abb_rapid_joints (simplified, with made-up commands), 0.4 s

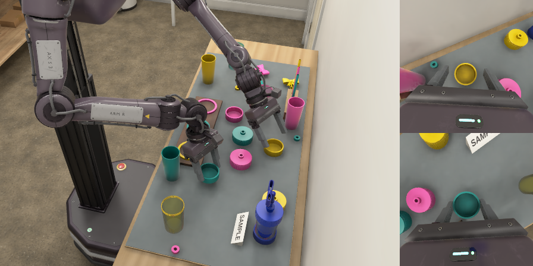R joints -2 24 -26 92 -10 -69 70, 454 -219 867, 28 -16 -95, -50 -87 0, 63. L joints 37 5 -60 45 -15 -23 43, 631 -30 871, 54 -35 -76, -53 -84 0, 84. Torso joints 930. Base. Camera 614 -995 1823, -17 69 -71, 97 24 1
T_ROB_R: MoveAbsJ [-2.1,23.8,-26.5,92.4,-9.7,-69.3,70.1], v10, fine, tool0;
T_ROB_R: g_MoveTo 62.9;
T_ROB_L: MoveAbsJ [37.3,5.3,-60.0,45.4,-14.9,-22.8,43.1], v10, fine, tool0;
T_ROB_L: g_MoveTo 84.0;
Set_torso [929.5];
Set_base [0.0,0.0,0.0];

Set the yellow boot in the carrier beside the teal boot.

T_ROB_R: MoveAbsJ [-2.7,24.3,-32.6,100.8,-18.4,-71.8,65.5], v300, fine, tool0;
T_ROB_R: g_MoveTo 53.0;
T_ROB_L: MoveAbsJ [37.3,5.4,-60.0,45.4,-15.0,-22.9,43.1], v10, fine, tool0;
Set_base [0.0,-0.1,0.0];
